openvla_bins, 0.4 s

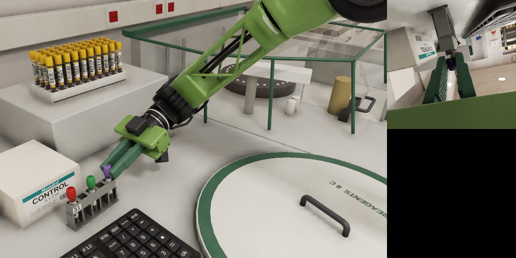R -174 90 678, -56 66 -50, 81 31 -50, 16. Camera 479, 4 -88 -47

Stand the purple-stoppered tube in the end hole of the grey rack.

128 128 128 127 128 127 88
